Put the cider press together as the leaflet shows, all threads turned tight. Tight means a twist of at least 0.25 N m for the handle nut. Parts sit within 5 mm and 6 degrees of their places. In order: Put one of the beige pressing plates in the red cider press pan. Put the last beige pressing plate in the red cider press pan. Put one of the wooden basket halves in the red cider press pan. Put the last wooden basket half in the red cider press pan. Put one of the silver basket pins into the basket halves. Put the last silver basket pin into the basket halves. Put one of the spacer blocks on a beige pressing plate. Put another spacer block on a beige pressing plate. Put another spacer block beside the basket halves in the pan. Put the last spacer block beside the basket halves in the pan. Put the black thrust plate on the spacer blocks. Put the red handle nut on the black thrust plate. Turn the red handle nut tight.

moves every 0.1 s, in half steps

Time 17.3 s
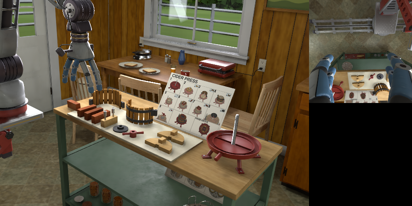C522 R442592511499600500423499564126t518426647i518574647m482574647r482426647e368495559

hold
R509508508500502500500t500504500i500496500m500496500r500504500
R522522521500504500500t500507500i500493500m500493500r500507500
R538542536500514500500t500510500i500491500m500491500r500509500
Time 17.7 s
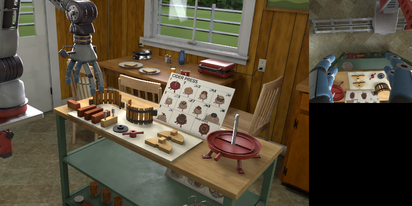C522 R445595514499600500424499565120t518432647i518568647m482568647r482432647e369496559

R551558549500530500500t500510500i500490500m500490500r500510500
R561568560500550500500t500508500i500490500m500490500r500510500
R564568563501566498500t500506500i500489500m500489500r500511500
R564566560501578498500t500505500i500489500m500489500r500511500
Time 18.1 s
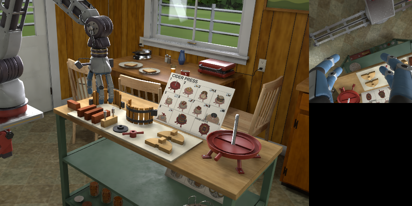C522 R457608525499600500454500589096t518443647i518555647m482555647r482445647e380499558

R560564558501582498500t500506500i500489500m500489500r500511500
R559564559501584498500t500507500i500489500m500489500r500511500
R558564558501584498500t500508500i500489500m500489500r500511500
R559564557501584498500t500508500i500489500m500489500r500511500
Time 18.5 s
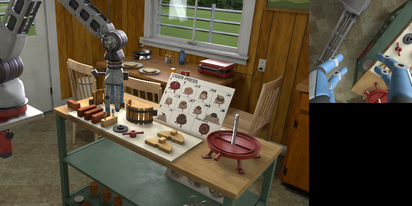C522 R468620536499600500505500600077t518450647i518543647m482543647r482457647e393505559

R560562555501584498500t500508500i500489500m500489500r500511500
R559562557501584498500t500508500i500489500m500489500r500511500
R560564558501584498500t500508500i500489500m500489500r500511500
R560564558501584498500t500509500i500494500m500494500r500506500
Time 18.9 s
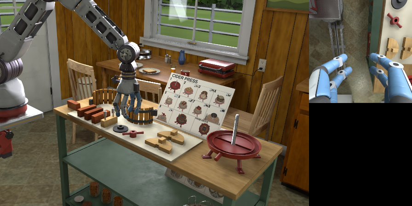C522 R482635549500600500566500575051t518462647i518529647m482529647r482471647e407513562

R559564557500584500500t500510500i500496500m500496500r500504500
R558562558500584500500t500511500
R558562558501584498500t500508498i500486496m500486496r500514496
R559562557501584498500t500501500i500499500m500499500r500501500
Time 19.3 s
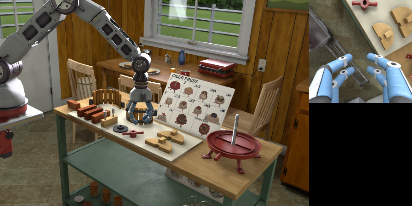C522 R494648561500600500597500524031t518474646i518520645m482520645r482480645e420524567

R559564557501584498500t500502500i500499500m500499500r500501500
R560566558501584498500t500500501i500506501m500506501r500494501
R560564558501584498500t500501500
R561566560501578498500
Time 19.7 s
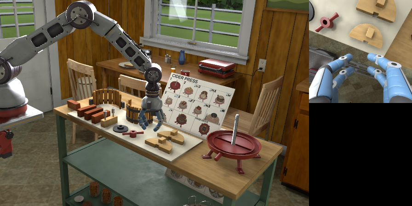C522 R507661572500600500594500465035t518474647i518525646m482525646r482475646e431538573

R563568564501570498500
R562566566501552498500
R556558562501532498500
R541542547500514500500
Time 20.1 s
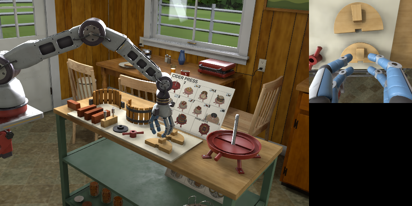C522 R519674585500600500578500437036t518474647i518526646m482526646r482474646e441556580

R527528532
R515514517501502498500
R507506507
hold
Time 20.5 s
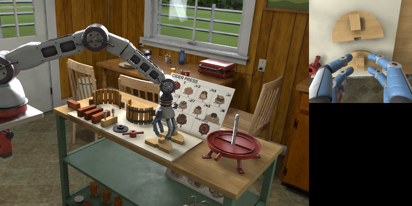C522 R522677588500600500577500436036t518474647i518526646m482526646r482474646e443562583

hold
R500500500
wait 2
R500504500
R497516498500498500500
R495530497
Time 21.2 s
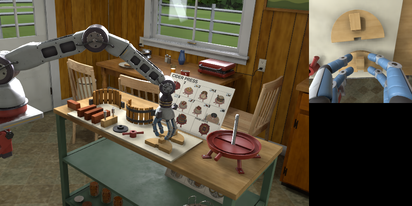C522 R522679588500600500577500437036t518474647i518526646m482526646r482474646e443563583

R495532497
R498524499
R501512498
hold
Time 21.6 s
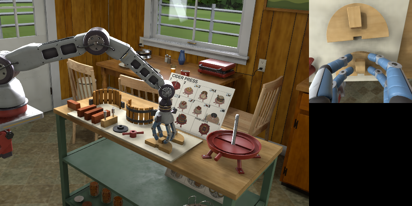C522 R521683588500600500577500437036t518474647i518526646m482526646r482474646e444566583

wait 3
Rm500491501r500509501
Rm500486497r500514497
Rm500485497r500515497
Rm500485495r500516495
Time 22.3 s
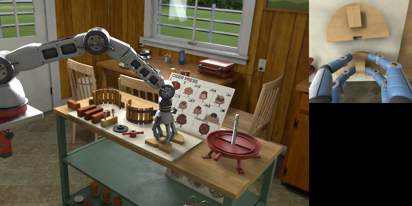C522 R521684588500600500577500437036t518474647i518526646m482517646r482482646e444566583

Rm500484493r500517493
Rm500484493
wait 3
R501472503
R500442507
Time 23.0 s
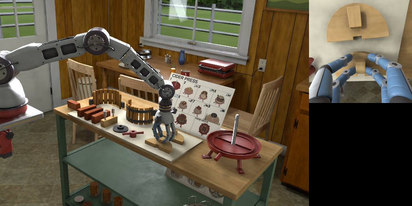C522 R521682588500600500577500437036t518474647i518526646m482517646r482483646e444565583

R501406520
R502386534
R502372542
R503372544
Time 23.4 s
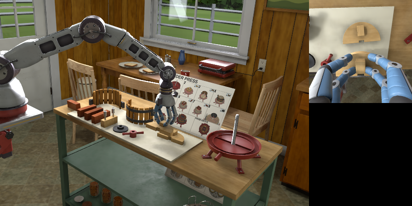C522 R522663593501600500577500437036t518474647i518526646m482517646r482483646e439552585

R503372544
R501372546
R502376542
R502382542
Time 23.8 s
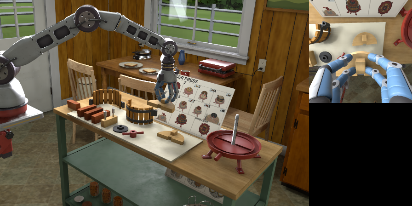C522 R522634603500600500577500437036t518474647i518526646m482517646r482483646e433543589

R502400534
R502426527
R501464520
R500494512
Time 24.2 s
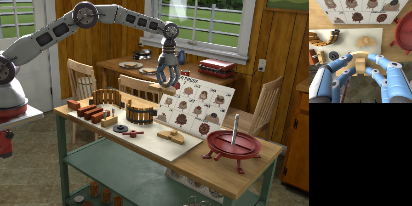C522 R523618609500600500577500437036t518474647i518526646m482517646r482483646e431540592

hold
hold
hold
hold
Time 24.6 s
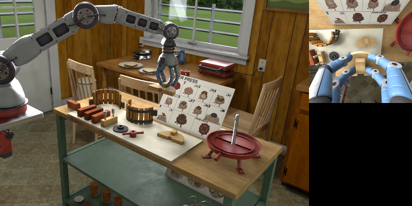C522 R523619610500600500577500437036t518474647i518526646m482517646r482483646e431541592

B500495500
B500486500
B500474500
B500464500
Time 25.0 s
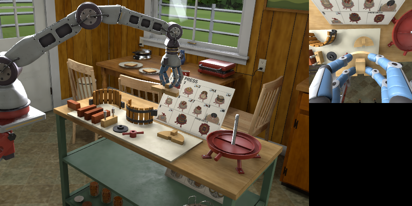C522 R528619605500600500577500437036t518474647i518526646m482517646r482483646e435541589

B500454500
B500446500
B500440499
B500435499
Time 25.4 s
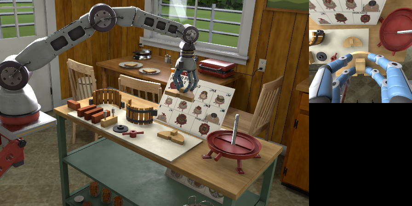C522 R546619590500600500577500437036t518474647i518526646m482517646r482483646e451541575

B500431500
B500429500
B500428500
B500430499
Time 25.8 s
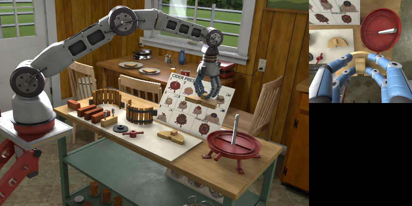C522 R566619574500600500577500437036t518474647i518526646m482517646r482483646e474541556

B500433500
B501438500
B501443500
B500451499
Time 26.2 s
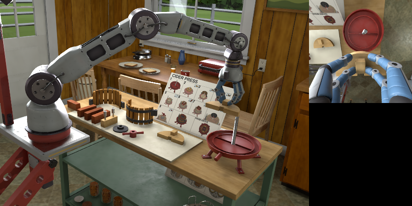C522 R586619557500600500577500437036t518474647i518526646m482517646r482483646e494541540

R500498500 B499460500
B500469500
B501479500
B500490500
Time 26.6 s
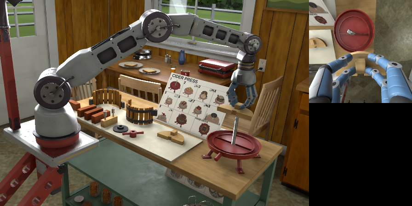C522 R598619548500600500577500436036t518474647i518526646m482517646r482483646e505541531

hold
hold
hold
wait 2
R500502500
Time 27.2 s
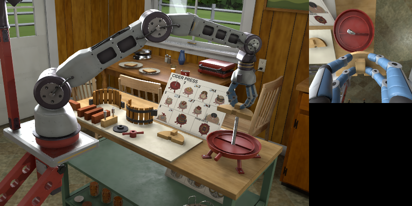C522 R597619548500600500577500437036t518474647i518526646m482517646r482483646e505541531

R502510504e502506504
R504522505e505514508
R504538505e505518510
R502548501e505520510
